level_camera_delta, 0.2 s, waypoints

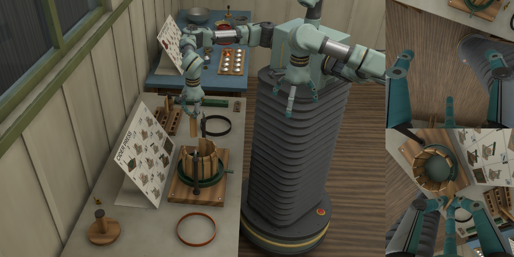R -19 905 1319, -1 100 -1, -37 1 93, 2, tips 0 -12 145, 6 5 144, -5 5 145. L 334 714 1109, 0 100 0, -62 0 79, 142, tips 0 82 147, 71 -41 147, -71 -41 147. Base. Camera 1926, -1 60 80, 100 2 0

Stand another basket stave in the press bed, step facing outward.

R500537501498500501519t500525485i476485480m525483477 L500500500500500500500 B500500500
